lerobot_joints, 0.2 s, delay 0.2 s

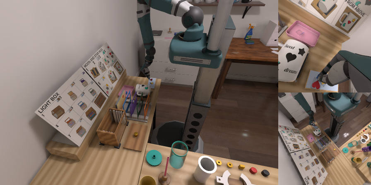R joints 19 69 126 -27 -2, 342 -83 119, -40 11 -91, 87 -27 -41, 0, tips 15 39 125, 17 49 125, 6 43 72. Torso joints 936. Base. Camera 39 922 849, 28 -71 -65, -94 -33 -5
{"j1.pos": 19.1, "j2.pos": 68.6, "j3.pos": 126.0, "j4.pos": -27.2, "j5.pos": -2.2, "grip.pos": 0, "thumb_x.pos": 14.9, "thumb_y.pos": 38.7, "thumb_z.pos": 124.7, "index_x.pos": 17.0, "index_y.pos": 48.7, "index_z.pos": 124.7, "middle_x.pos": 6.5, "middle_y.pos": 43.4, "middle_z.pos": 71.8, "t1.pos": 935.9, "forward.pos": 0.0, "left.pos": 0.0, "turn_left.pos": 0.0}

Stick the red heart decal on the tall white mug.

{"j1.pos": 10.8, "j2.pos": 62.0, "j3.pos": 127.4, "j4.pos": -15.0, "j5.pos": -32.3, "grip.pos": 1, "thumb_x.pos": 16.9, "thumb_y.pos": 54.2, "thumb_z.pos": 119.2, "index_x.pos": 18.5, "index_y.pos": 38.8, "index_z.pos": 120.6, "middle_x.pos": 6.5, "middle_y.pos": 43.5, "middle_z.pos": 67.6, "t1.pos": 935.8, "forward.pos": 0.0, "left.pos": 0.0, "turn_left.pos": 0.0}
